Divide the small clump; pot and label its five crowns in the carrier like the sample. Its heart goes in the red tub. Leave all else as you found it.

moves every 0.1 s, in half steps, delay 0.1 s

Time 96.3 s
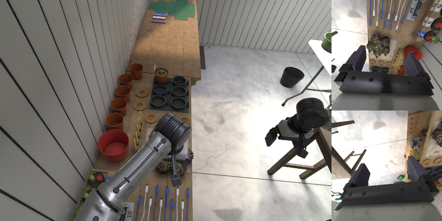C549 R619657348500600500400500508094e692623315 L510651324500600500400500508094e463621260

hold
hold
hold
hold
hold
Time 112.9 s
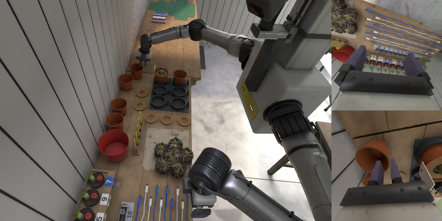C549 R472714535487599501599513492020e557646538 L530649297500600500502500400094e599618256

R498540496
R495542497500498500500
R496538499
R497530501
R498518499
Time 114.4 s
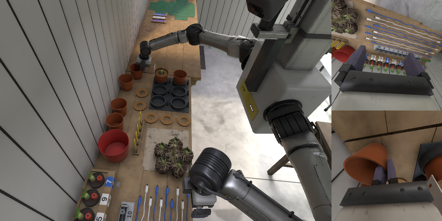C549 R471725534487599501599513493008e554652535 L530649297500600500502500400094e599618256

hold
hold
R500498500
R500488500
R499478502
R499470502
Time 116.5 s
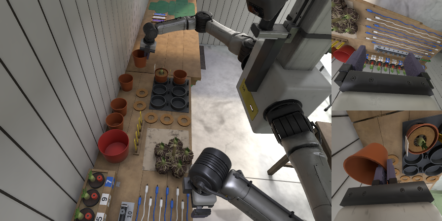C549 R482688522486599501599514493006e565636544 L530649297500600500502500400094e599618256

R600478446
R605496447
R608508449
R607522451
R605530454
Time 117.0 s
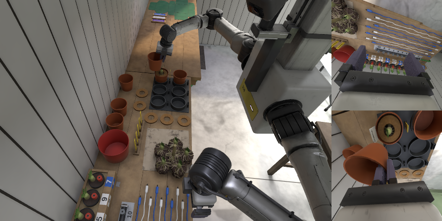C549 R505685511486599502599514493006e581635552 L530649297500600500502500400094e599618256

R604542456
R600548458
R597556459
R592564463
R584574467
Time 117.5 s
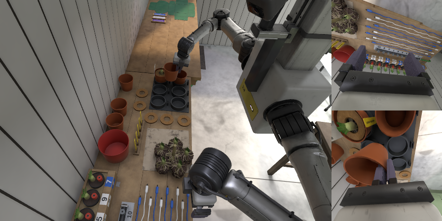C549 R533697498486599501599514493006e594636556 L530649297500600500502500400094e599618256

R574580472
R551576481
R528568490
R509558497
R503548499
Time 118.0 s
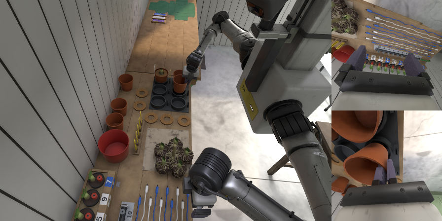C549 R547716493487599501599513493006e596640556 L530649297500600500502500400094e599618256

R500540500e483510496
R500534500500500500514e483506496
R500520500
hold
hold
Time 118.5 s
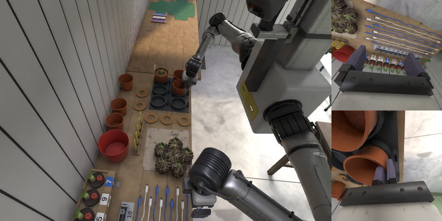C549 R547724493486599501599514493006e592643555 L530649297500600500502500400094e599618256

hold
hold
hold
hold
R503476499
R500450500
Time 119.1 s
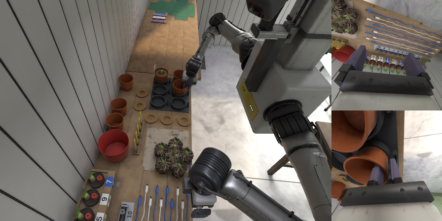C549 R547724493487599501599513493020e592643555 L530649297500600500502500400094e599618256

R481436504
R452438507
R420450509
R397462511
R384476512
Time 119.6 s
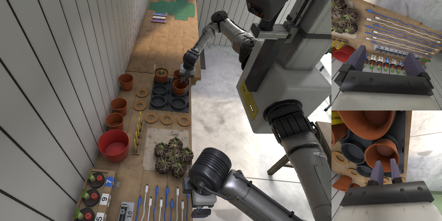C549 R539710494487599501599513493020e592640555 L530649297500600500502500400094e599618256

R381482513e428496479
R380488514
R380490514
R383496514
R381500513
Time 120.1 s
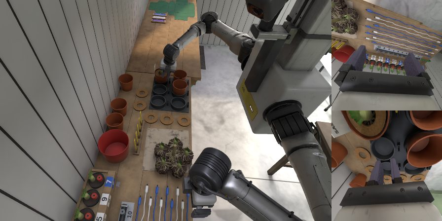C549 R508706498487599501599513493020e574640549 L530649297500600500502500400094e599618256

R380502514
R380504514
R383510514
R385514515e427512437
R393520513e430514432
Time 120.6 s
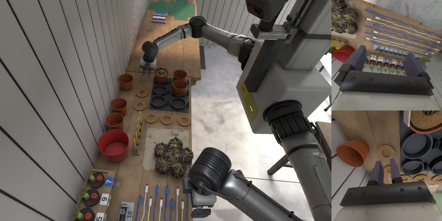C549 R481706501487599501599513493020e555642537 L530649297500600500502500400094e599618256

R406526512e435516431
R440536508
R471536505
R493526503
hold
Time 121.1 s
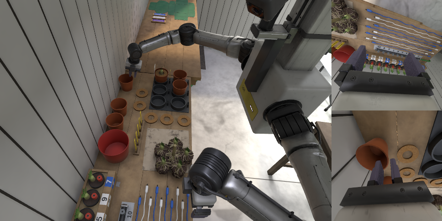C549 R458712504487599501599513493020e541647523 L530649297500600500502500400094e599618256

hold
R502502501
hold
hold
hold
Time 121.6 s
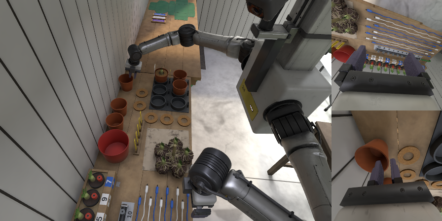C549 R458714504487599501599513493020e541647522 L530649297500600500502500400094e599618256

R498514499
R498528496
R496540495
R495540497
R496538499
R496530499
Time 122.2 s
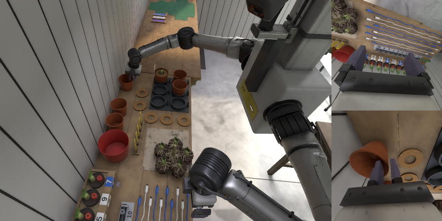C549 R457721503487599501599513493020e540651520 L530649297500600500502500400094e599618256

R497518501
R498508499
R500500500
R500500500500500500496
hold
hold
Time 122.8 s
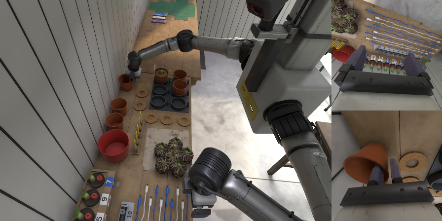C549 R457725503487599501599513493020e539654518 L530649297500600500502500400094e599618256

hold
R500500500500500500496
R500500500500500500496
R500500500500500500496
hold
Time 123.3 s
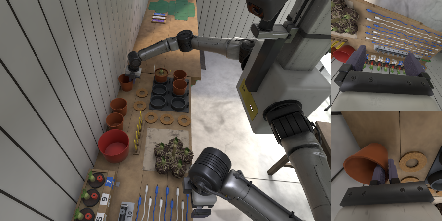C549 R457725503487599501599513493012e539654518 L530649297500600500502500400094e599618256

R500500500500500500497
hold
hold
hold
R500498500500500500497
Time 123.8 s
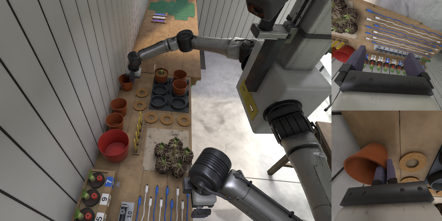C549 R457725503487599501599513493006e539654518 L530649297500600500502500400094e599618256

R500488500
R500476500
R500470500500500500505
R500470500
R500480500
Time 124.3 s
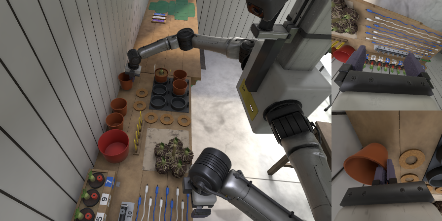C549 R457721503487599501599513493006e539652519 L530649297500600500502500400094e599618256

hold
hold
hold
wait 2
R523496491e513488520
R549490480e530480542
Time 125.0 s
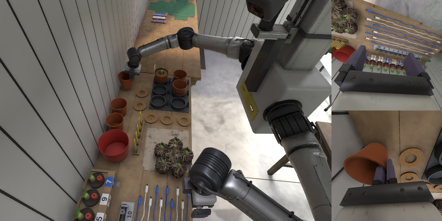C549 R457719503487599501599513493006e539651520 L530649297500600500502500400094e599618256

R579486468e550478559
R596482460e553480561
R606482455e557480559
R609480455
R610482453
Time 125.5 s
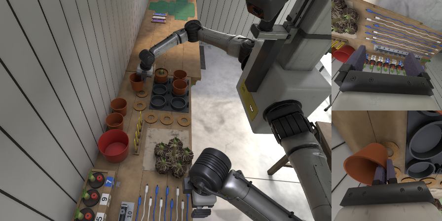C549 R479715494486599501599514493006e550646533 L530649297500600500502500400094e599618256

R610484453
R610486453
R609486455
R609488455e532496521
R612490454e527494518
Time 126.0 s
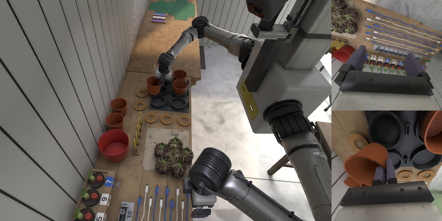C549 R507711482486599501599514493006e562644542 L530649297500600500502500400094e599618256

R610494453
R610498453
R610504453
R605512457
R583528466500500500500
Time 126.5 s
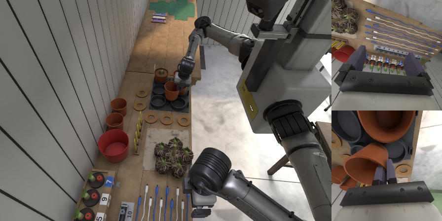C549 R532710471486599501599514493006e567645545 L530649297500600500502500400094e599618256

R554542476
R525546488
R509544497e494518491
R500540500
R500536500500500500514
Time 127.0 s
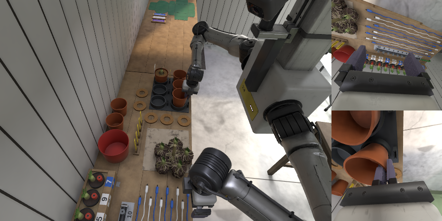C549 R545720466486599501599514493006e566652543 L530649297500600500502500400094e599618256

R500522500
hold
hold
hold
hold
R503478499
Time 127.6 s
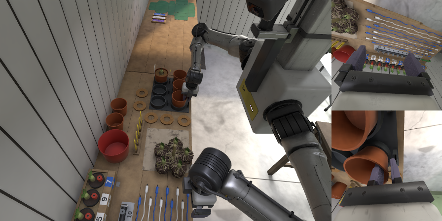C549 R545724466486599501599514492020e565654542 L530649297500600500502500400094e599618256

R503456499
R486440496
R465440491
R433450485
R409462478
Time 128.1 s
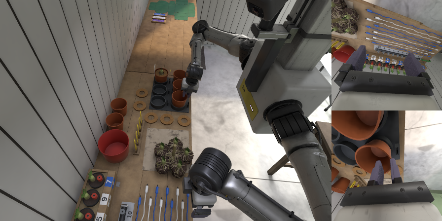C549 R542713465486599501599514493020e564649543 L530649297500600500502500400094e599618256

R394474475e443478462
R391480476
R393486477
R393490477
R391494476
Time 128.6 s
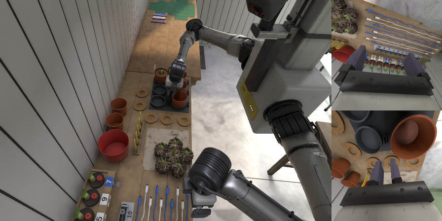C549 R517707459487599501599513493020e551645534 L530649297500600500502500400094e599618256

R391496476
R391498476
R391500476e452494442
R390502478
R392504479
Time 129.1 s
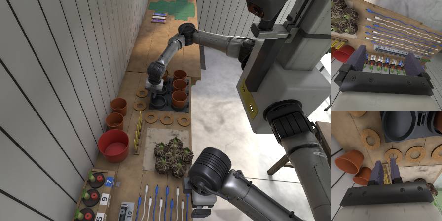C549 R489706453487599501599513492020e539645520 L530649297500600500502500400094e599618256

R393510477
R395514478
R403520479
R419526485
R449532490
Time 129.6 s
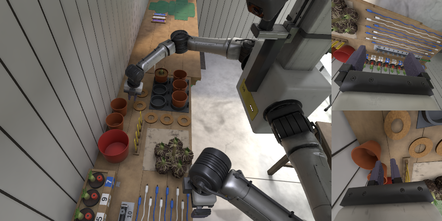C549 R461708448487599501599513492020e528647501 L530649297500600500502500400094e599618256

R476532496
R494524501
hold
hold
hold
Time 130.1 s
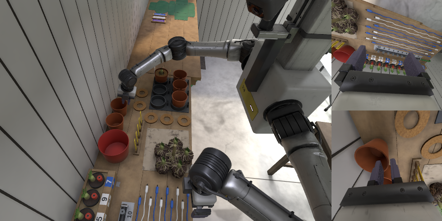C549 R455714446487599501599513492020e525651493 L530649297500600500502500400094e599618256

hold
R498514499
R497528498e499506490
R497540498
R496542499
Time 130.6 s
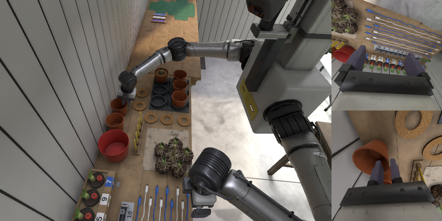C549 R454718446486599501599514492020e525652492 L530649297500600500502500400094e599618256

R496540499
R496532499
R497516498
R500506500
hold
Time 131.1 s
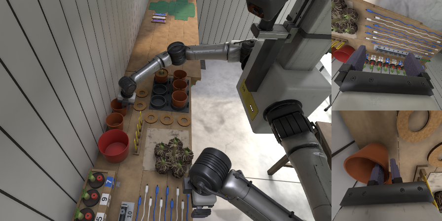C549 R453725446487599501599513493020e525656488 L530649297500600500502500400094e599618256

R499500502500500500496
hold
hold
R502500501500500500496
hold
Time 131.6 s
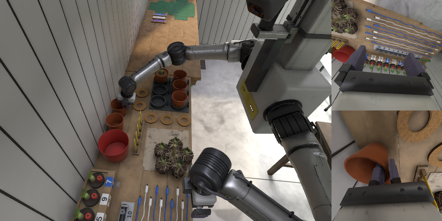C549 R453725446486599501599514493012e525656488 L530649297500600500502500400094e599618256

R500500500500502500497
hold
R500500500500500500497
hold
hold
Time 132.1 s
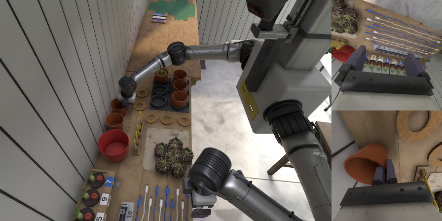C549 R453725446486599501599514492006e525656488 L530649297500600500502500400094e599618256

R500498500
R500488500
R498478499500500500505
R498470499
R501470498
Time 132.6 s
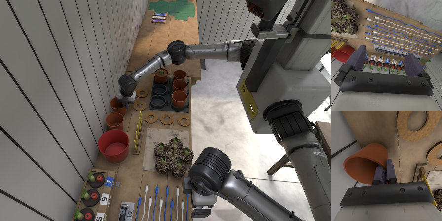C549 R453722446486599501599514492006e525655489 L530649297500600500502500400094e599618256

R500480500
R500492500
hold
hold
hold
hold
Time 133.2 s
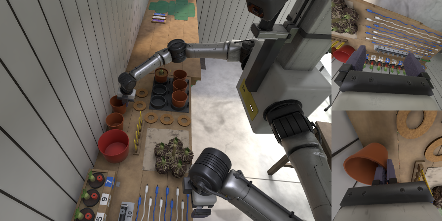C549 R453719446487599501599513492006e525653490 L530649297500600500502500400094e599618256

R517494514
R537488532
R560484554
R575480564e542478603
R584478568e550474605
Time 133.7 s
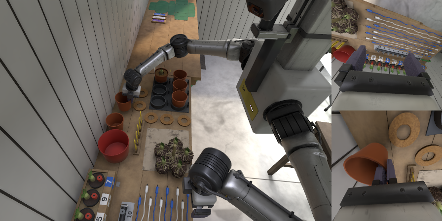C549 R460717452486599501599514492006e529652501 L530649297500600500502500400094e599618256

R586478569e556476600
R587480572e564482595
R587482572e567482587
R587484572
R587486572
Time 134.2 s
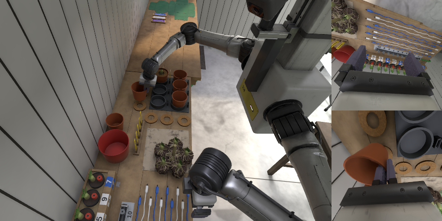C549 R484711471486599501599514492006e544646526 L530649297500600500502500400094e599618256

R588490573
R588496573
R588504570
R581514566
R559530549
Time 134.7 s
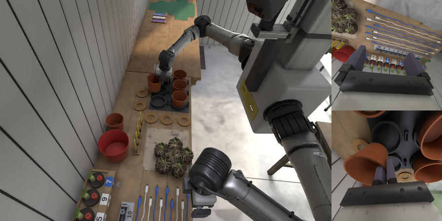C549 R507710490486599501599514492006e566643545 L530649297500600500502500400094e599618256

R533542529
R512546511
R505544503
R500540500e488510492
R500534500500500500514e488508492
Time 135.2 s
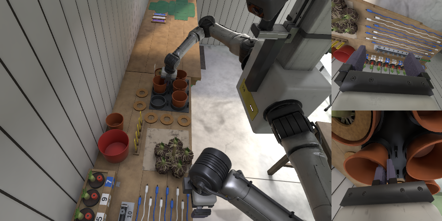C549 R514721495487599501599513492006e574645549 L530649297500600500502500400094e599618256

R498518499e492500497
Re498502499
hold
hold
R500502500
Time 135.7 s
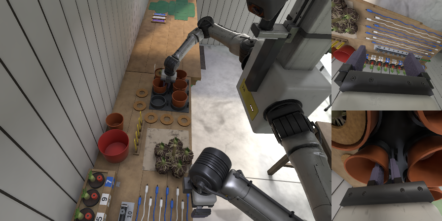C549 R513724495487599501599513492020e573646548 L530649297500600500502500400094e599617256

hold
hold
hold
R503476499
R504452498
R492438483
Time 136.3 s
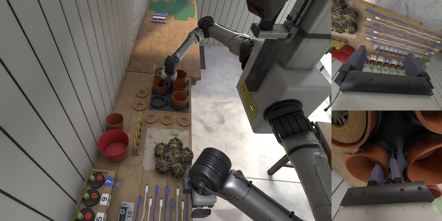C549 R514723495487599501599513492020e573646548 L530649297500600500502500400094e599618256

R477440463
R455450434
R440464417
R431476409e407500441
R429482408e407500431
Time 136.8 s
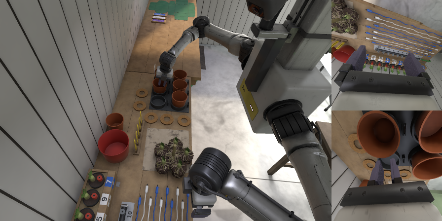C549 R504709481487599501599513492020e564644543 L530649297500600500502500400094e599618256

R431486409e413504425
R431490409e421504424
R429494408e424506416
R429496408e430506413
R429498408e435508406
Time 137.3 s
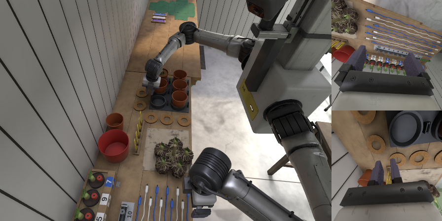C549 R486706457487599501599513492020e541644524 L530649297500600500502500400094e599618256

R429500408e442504404
R429504408
R428504409
R428508409
R429512412
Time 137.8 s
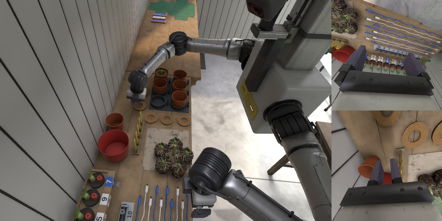C549 R467706434487599501599513492020e526646498 L530649297500600500502500400094e599618256

R434518418
R443524431
R461530457
R481534485
R493524503
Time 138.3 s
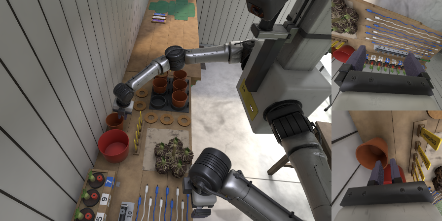C549 R454712416487599501599513492020e521651469 L530649296500600500502500400094e599618256

R498510503
hold
hold
hold
R498514499
